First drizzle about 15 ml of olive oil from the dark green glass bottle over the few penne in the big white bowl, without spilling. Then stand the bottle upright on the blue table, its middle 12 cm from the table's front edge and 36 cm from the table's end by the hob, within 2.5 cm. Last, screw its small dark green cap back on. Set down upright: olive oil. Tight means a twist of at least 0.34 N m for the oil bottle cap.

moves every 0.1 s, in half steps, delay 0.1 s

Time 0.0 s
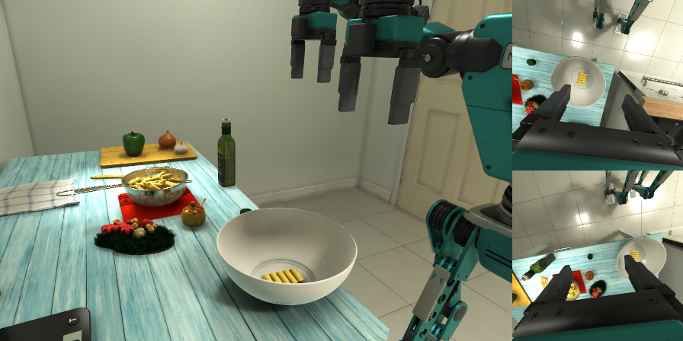C520 R532513439500600500542500409094e571466501 L544520370500600500543500410094e588478312

hold
R498504504498504502500
R495508509496512504500
R488518519493524507500
R481528532489538513500
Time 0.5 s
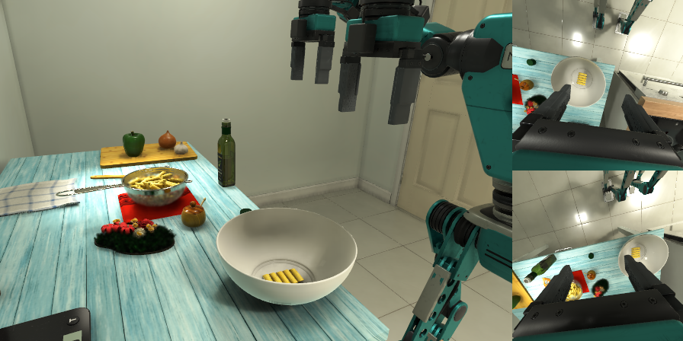C520 R531514440498600498536499407094e571468502 L544520370500600500543500410094e588478312

R480534538488544515500
R480534536485542514500
R479532532485540514500e484676498
R477536534481546514500e500662482
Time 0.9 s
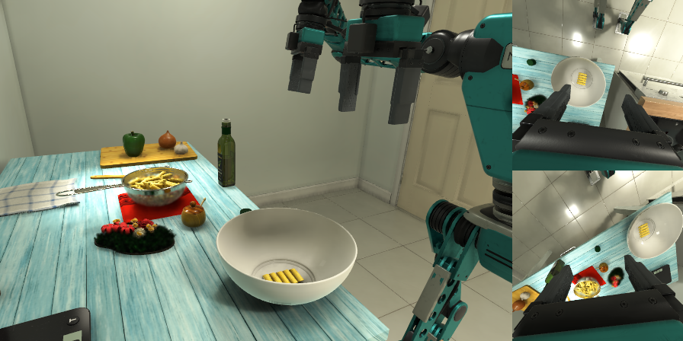C520 R527521448485598490506491401094e571494509 L544520370500600500543500410094e588478312

R473544549475558515500e535638486
R472548557471562515500e562610494
R470550559467562513500e576586498
R470548557465562512500e585564501
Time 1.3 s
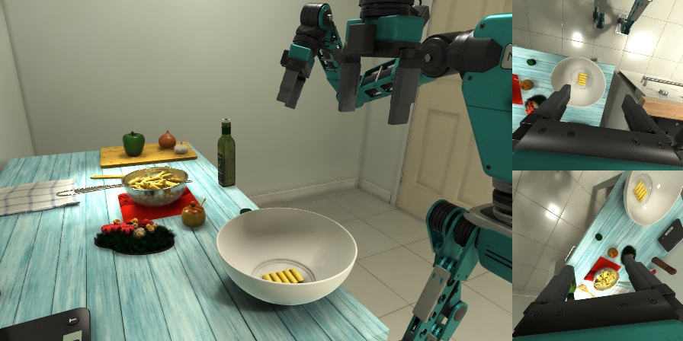C520 R521531458468593480467469411094e577525506 L544520370500600500543500410094e588478312

R472546557461560510500e582558494
R472546557457556508500e570566475
R470546557454554507500
R470546555452552505500
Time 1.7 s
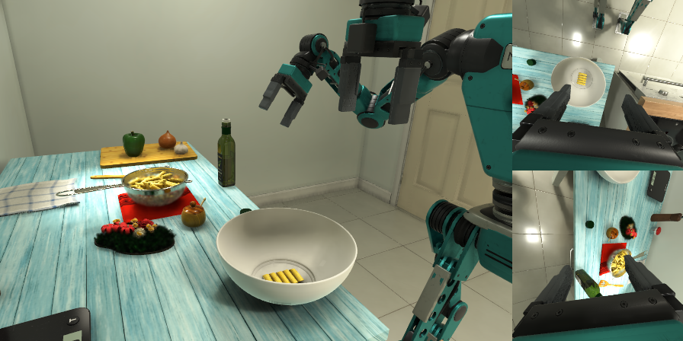C520 R514541470451582470437443447094e595540504 L544520370500600500543500410094e588478312

R471546555450550503500
R471544555446548502500
R471544553444544500500
R473544553441540498500
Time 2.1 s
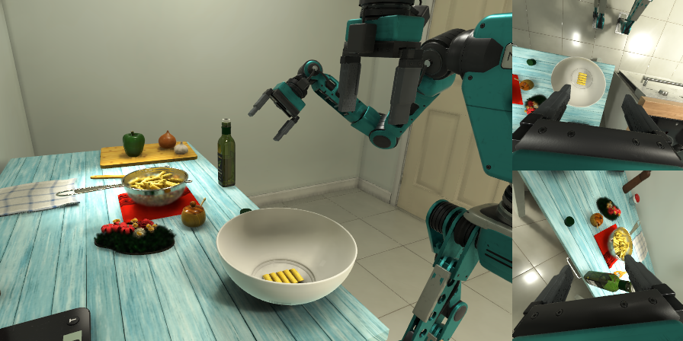C520 R508551483437567461427431500094e603554493 L544520370500600500543500410094e588478312

R473544553441538496500e490532457
R473544555439534496500e478524462
R473542555437532494500e473516473
R473542553435528493500e466506483
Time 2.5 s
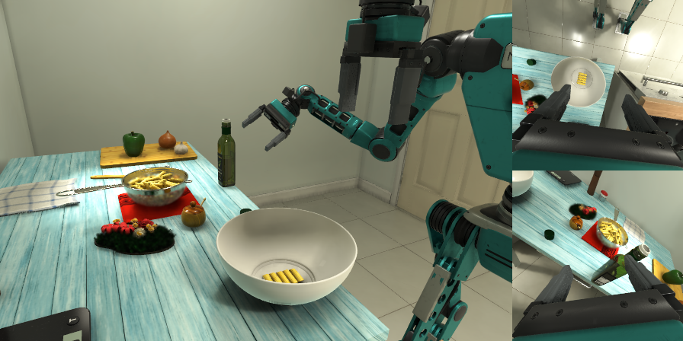C520 R502561495426548453432446550094e601560484 L544520370500600500543500410094e588478312

R473542553435524491500e461498492
R475540551439522490500e460490500
R480536544445518492500e462486506
R486526536457512494500e469486507
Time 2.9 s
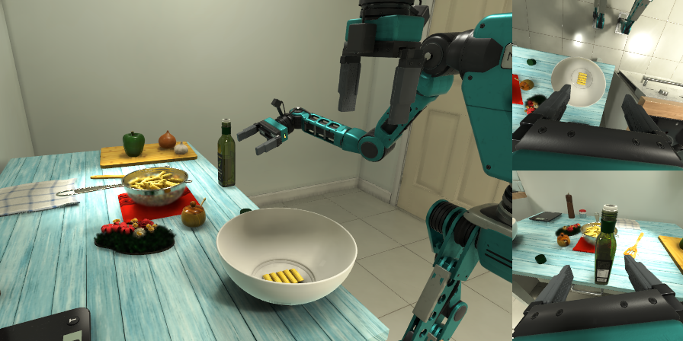C520 R496570506420528447442483579094e592560482 L544520370500600500543500410094e588478312

R490518523473508495500
R493510513486504497500
hold
R500502502
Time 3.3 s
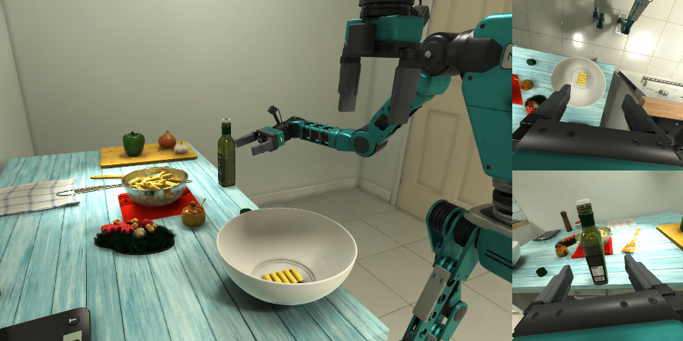C520 R494573511418520447446500584094e587558484 L544520370500600500543500410094e588478312

hold
hold
hold
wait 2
R491502491500500500486
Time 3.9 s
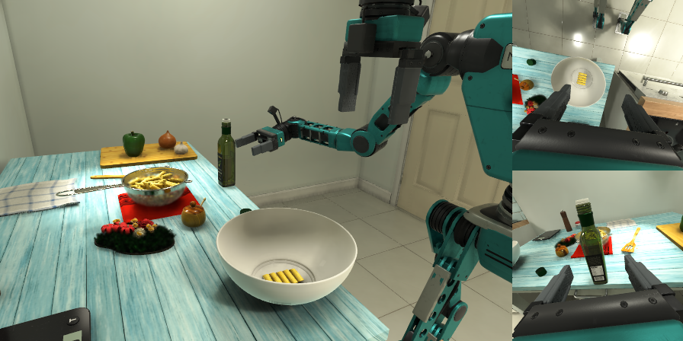C520 R494573511418520447446500584094e587557484 L544520370500600500543500410094e588478312

R482504482
R469506471
R458510464
R452512461
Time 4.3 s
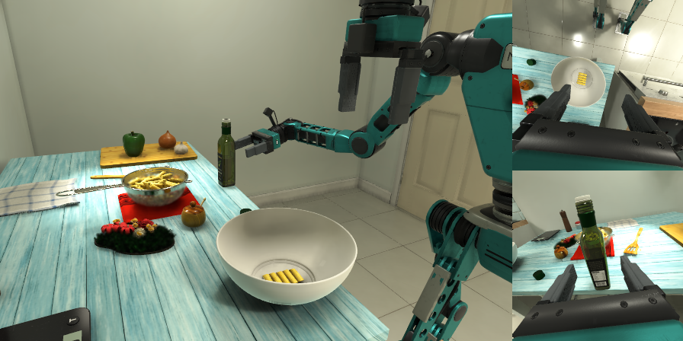C520 R489574506418520447445500584080e585558482 L544520370500600500543500410094e588478312

R450512463
R453512469
R457510472e466492485
R470508479e473494487
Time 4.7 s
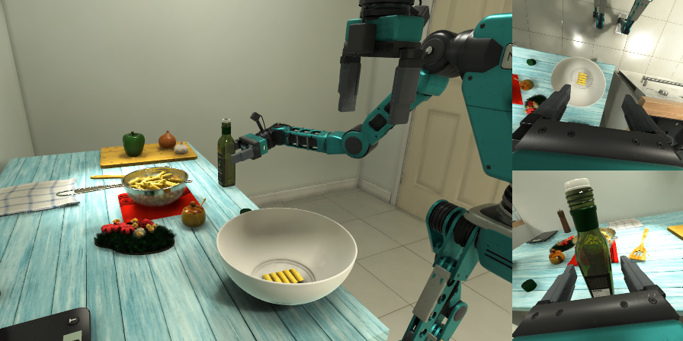C520 R478577498418520447445500584080e579557479 L544520370500600500543500410094e588478312

R481506488
R491502495
hold
hold
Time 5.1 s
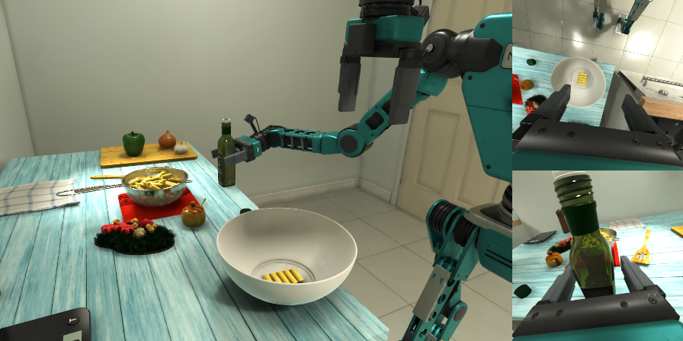C520 R474578496418520447446500584080e574556477 L544520370500600500543500410094e588478312

R502502500500500498460
R500500500500500500460
R500500500500500500460
R500500500500500500460
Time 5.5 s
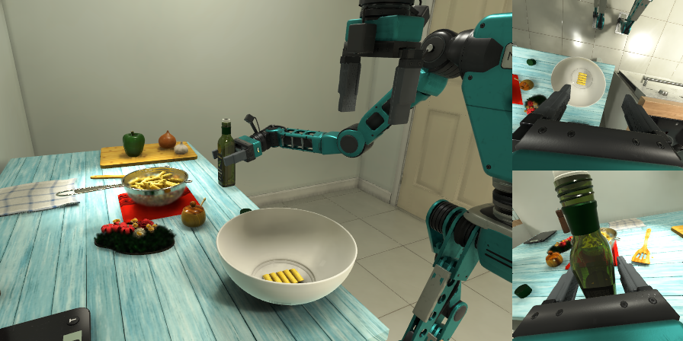C520 R475578496418521447446500584064e575556477 L544520370500600500543500410094e588478312

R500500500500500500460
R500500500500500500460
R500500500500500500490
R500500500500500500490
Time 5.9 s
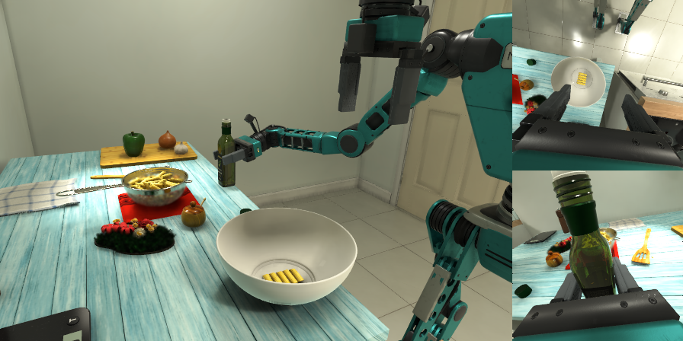C520 R475578496418521447446500584052e575556477 L544520370500600500543500410094e588478312

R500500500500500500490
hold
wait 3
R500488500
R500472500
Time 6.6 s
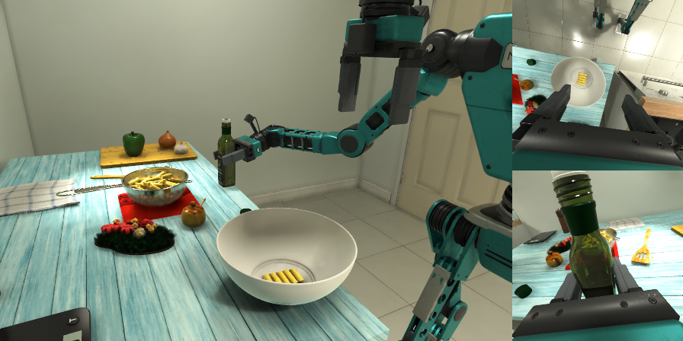C520 R475578496418521447446500584052e575556477 L544520370500600500543500410094e588478312

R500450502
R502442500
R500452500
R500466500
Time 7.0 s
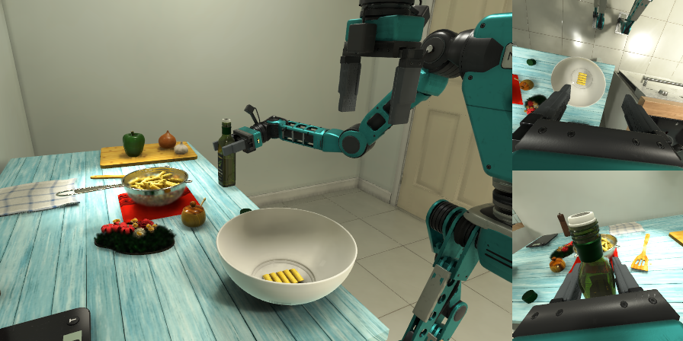C520 R475569496418521447446500584053e576557478 L544520370500600500543500410094e588478312

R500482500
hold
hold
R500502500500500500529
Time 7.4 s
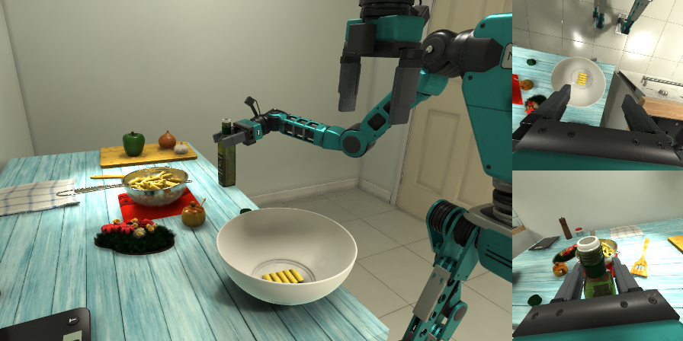C520 R475564496418521447446500584053e577556478 L544520370500600500543500410094e588478312

hold
hold
hold
hold
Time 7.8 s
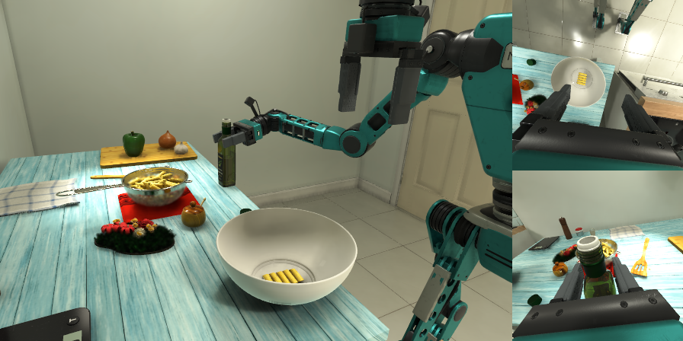C520 R475564496418521447446500584058e577556478 L544520370500600500543500410094e588478312

hold
hold
hold
hold
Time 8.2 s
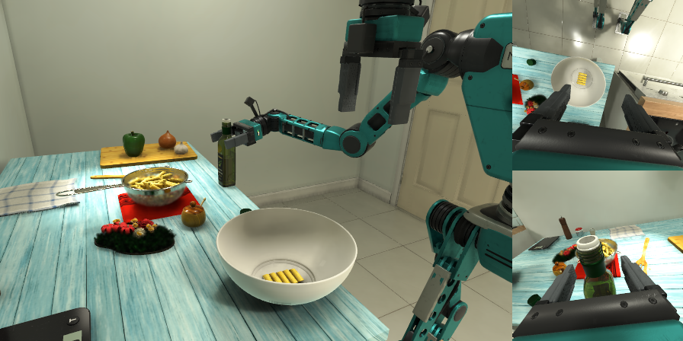C520 R475564496418521447446500584082e577556478 L544520370500600500543500410094e588478312

hold
R500506500
R500516500
R500530500e493502493
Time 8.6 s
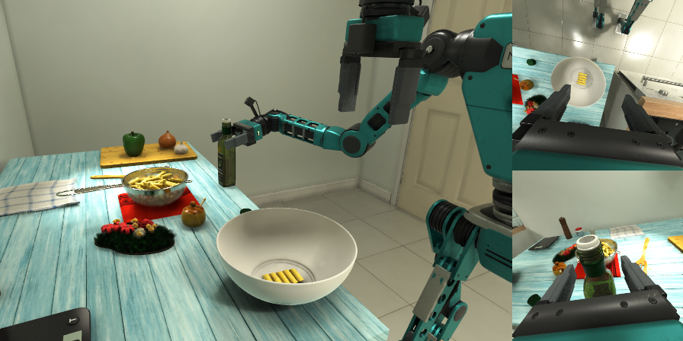C520 R475565496418521447446500584082e577556478 L544520370500600500543500410094e588478312

R502540500e493502491
R502544500
R500544502
R500534502
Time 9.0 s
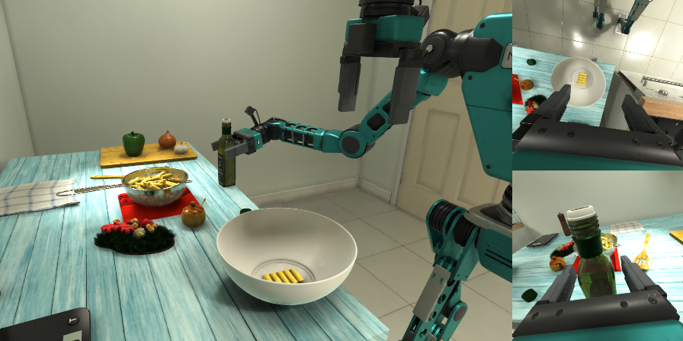C520 R475573496418521447446500584082e576557477 L544520370500600500543500410094e588478312

R500520500
R500508500
hold
R500500500
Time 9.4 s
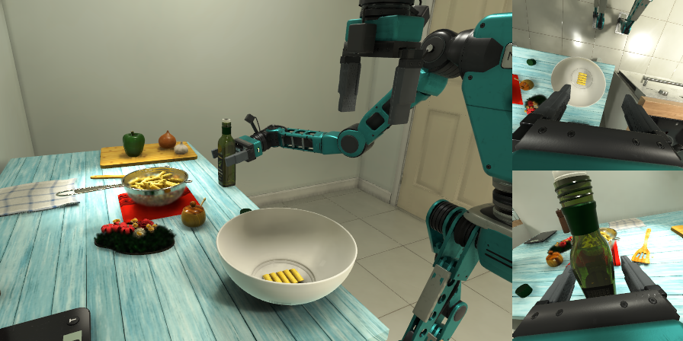C520 R475578496418521447446500584082e575556477 L544520370500600500543500410094e588478312

R500500500500500500460
R500500500500500500460
R500500500500500500460
R500500500500500500460
R500500500500500500460
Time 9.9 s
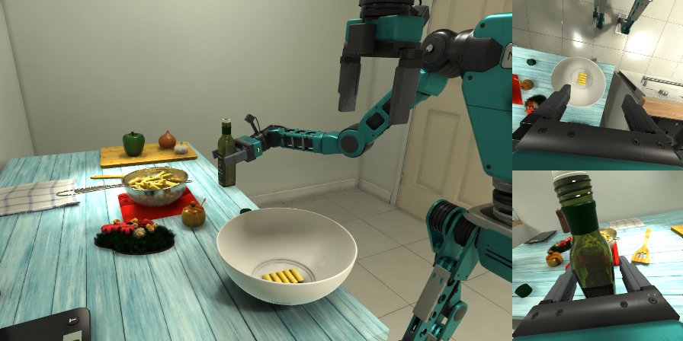C520 R475578496418521447446500584070e575556477 L544520370500600500543500410094e588478312

R500500500500500500460
R500500500500500500460
R500500500500500500490
R500500500500500500490
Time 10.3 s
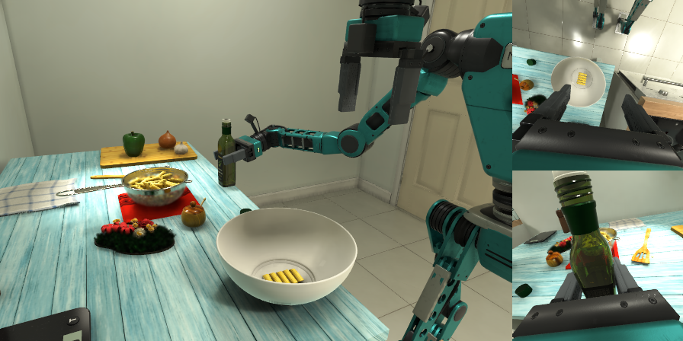C520 R475578496418521447446500584052e575556477 L544520370500600500543500410094e588478312

R500500500500500500490
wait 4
R500488500
R500474500
R500450500
R500436500
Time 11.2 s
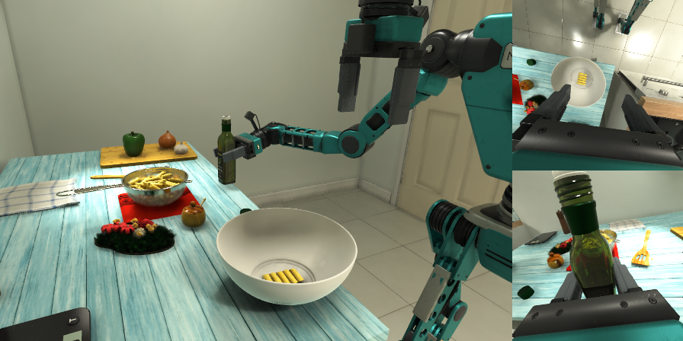C520 R475575496418521447446500584052e576557477 L544520370500600500543500410094e588478312

R500446502e500500502
R500464502
R500482500
R500492500
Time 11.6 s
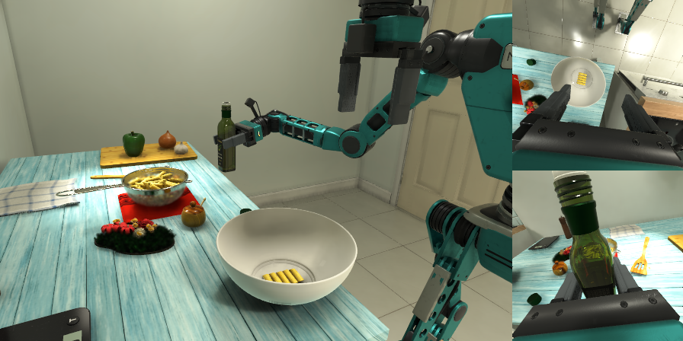C520 R475565496418521447446500584052e576557478 L544520370500600500543500410094e588478312

hold
hold
R501490490502498502500
R502478478504498504500
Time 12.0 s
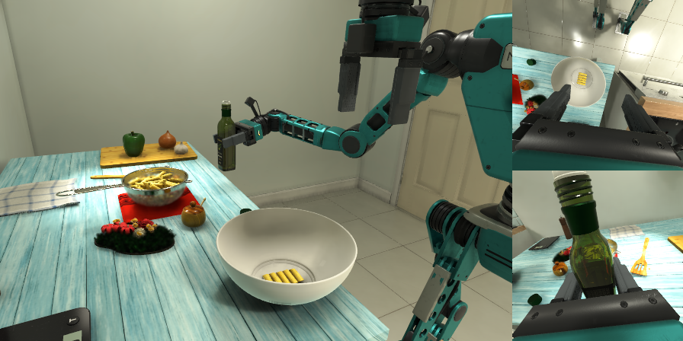C520 R475564496418521447445500584052e576557478 L544520370500600500543500410094e588478312

R502466460507496507500
R504458441509492509500
R506458419515488511500e511520469
R506464401518486514500
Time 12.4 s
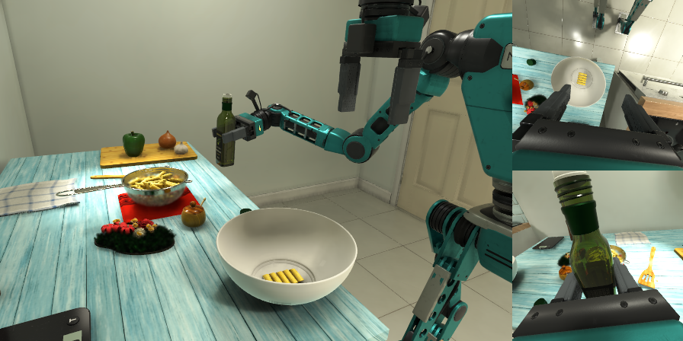C520 R475557485419520444442491581052e579559475 L544520370500600500543500410094e588478312

R505478391518486518500
R506492387520484518500
R506498385522484518500e513520454
R506498383520484518500e509518453
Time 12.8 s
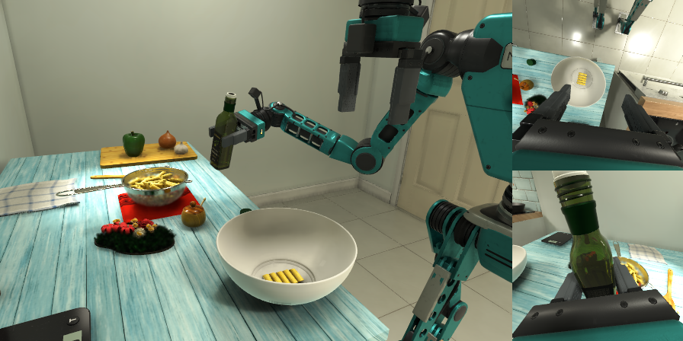C520 R477553461424519439436472571052e582565466 L544520370500600500543500410094e588478312

R506496383520484518500e508516457
R508498385522484516500e508512461
R508502385522484516500e506508463
R506504385520484518500e504508463
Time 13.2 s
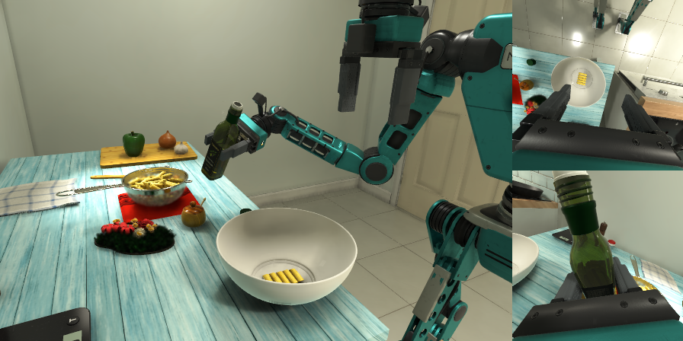C520 R478553435429520433433452557052e584568456 L544520370500600500543500410094e588478312

R506506385520484518500e502506462
R506510387520484518500e500504462
R506512387520486518500e498502464
R507514393522486516500e497500466
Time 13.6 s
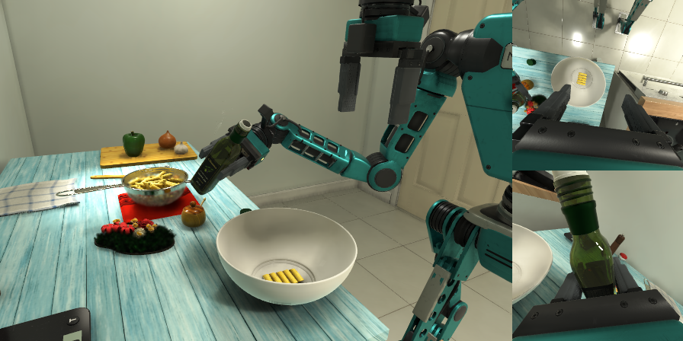C520 R479555409434522428435435540052e584569448 L544520370500600500543500410094e588478312

R505514409524486518500e493498473
R499516430524488522500
R492516461527492525500
R486516485529494529500
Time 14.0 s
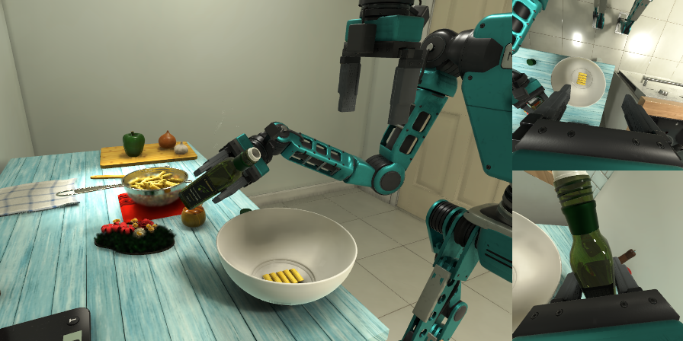C520 R479559390437525426443420521052e583569442 L544520370500600500543500410094e588478312

R484514504531494531500
R485514512531496531500
R487512511529498527500e499500514
R491510509525498524500
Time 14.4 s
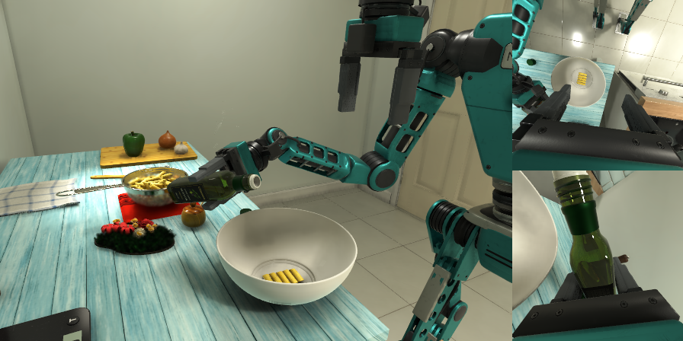C520 R476563391434527430463407499052e581568446 L544520370500600500543500410094e588478312

R495504507516500518500
R496502504509500511500
hold
R500498500502500502500
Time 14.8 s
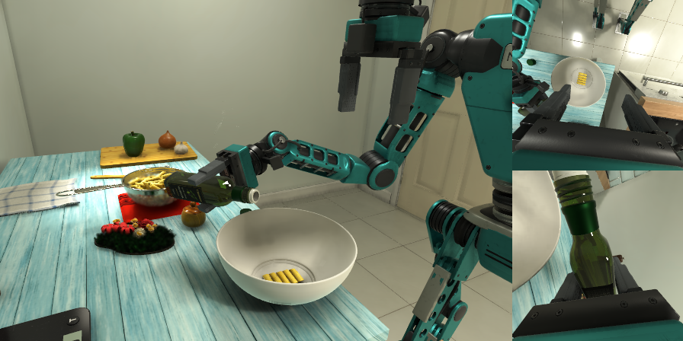C520 R475564392431527433474404488052e581568448 L544520370500600500543500410094e588478312

hold
hold
R499488506509500511500
R499474512519500524500
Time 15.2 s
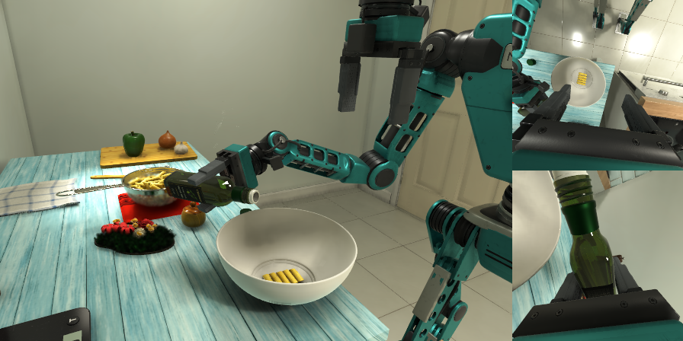C520 R475564392431527433476404487052e581568448 L544520370500600500543500410094e588478312

R501466510523500530500
R502464502521500528500
R504470500514500521500
R506482501507500511500e508502499
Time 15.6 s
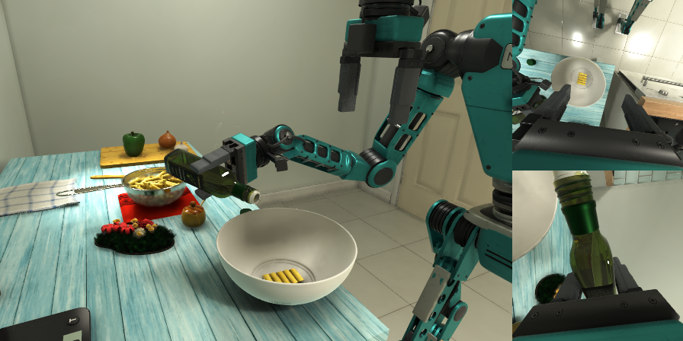C520 R475557393425522437496404471052e581568451 L544520370500600500543500410094e588478312

R508490503503500506500
R508496503
R508498503502500502500
R508498503
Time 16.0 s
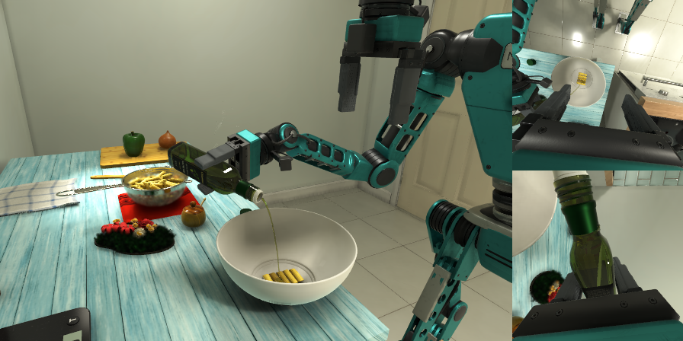C520 R476555394425521438499405469052e583568452 L544520370500600500543500410094e588478312

R508498503
R508496503
R508496503500500502500
R508498503
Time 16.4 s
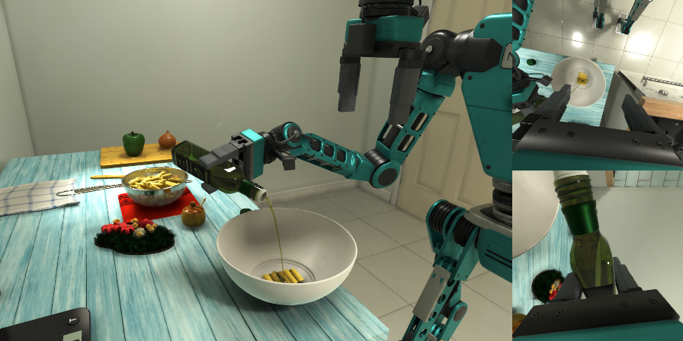C520 R478555395424521438500405468052e584569452 L544520370500600500543500410094e588478312

R508498503
R508496503
R508496503
R508498503502500502500
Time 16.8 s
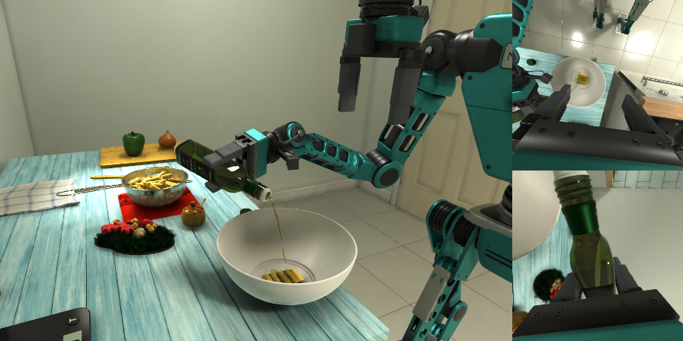C520 R480555395424520438501405468052e586569453 L544520370500600500543500410094e588478312

R508498503
R508500503498500498500
R506514503491500489500
R506530503484500478500
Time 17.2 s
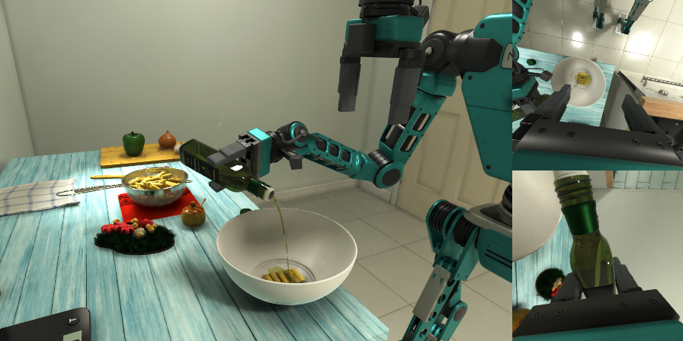C520 R482555396425521438500405469052e588569454 L544520370500600500543500410094e588478312

R504538502479500472500
R502536500479500472500e503504486
R502520498484500478500
R502504496486500483500
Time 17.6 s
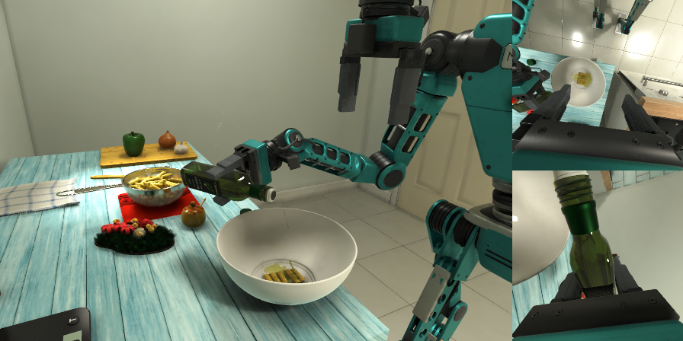C520 R482563396429526434480404483052e589570453 L544520370500600500543500410094e588478312

R501496494482500482500
R503494494480502478500
R504496496486502485500
R502498498496500496500
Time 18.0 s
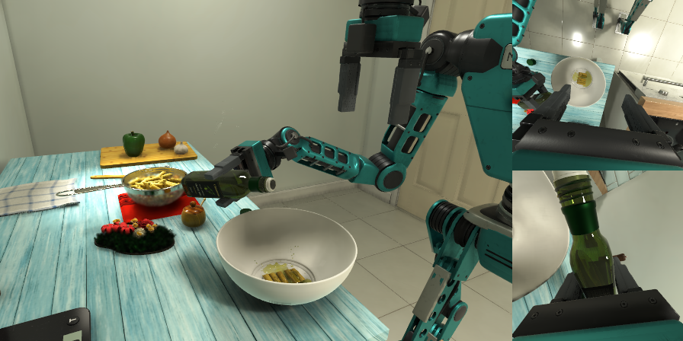C520 R483562395433527431466406496052e588570450 L544520370500600500543500410094e588478312

hold
hold
R502494496489500489500
R503490490478502478500
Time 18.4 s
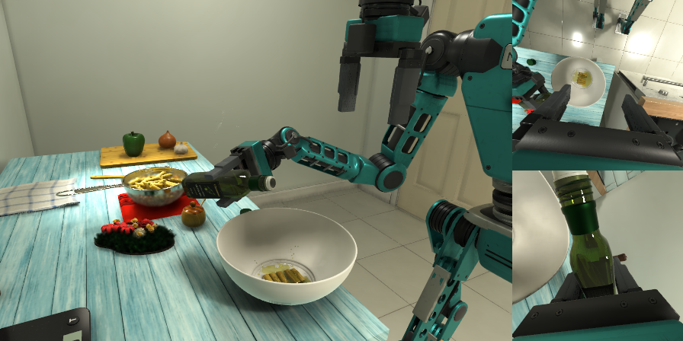C520 R483562395433527430464407498052e588570450 L544520370500600500543500410094e588478312

R505488487473504475500e497500472
R507486485475504474500e499500470
R507486487475504474500e499500474
R505486491475504474500e500500478
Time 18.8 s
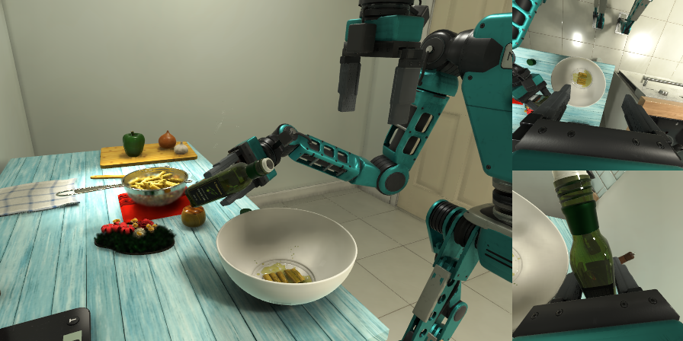C520 R484560392437526427446417517052e587570445 L544520370500600500543500410094e588478312

R506492503473506477500e508502481
R506500519473510477500
R507506527475514476500
R507504529477514476500
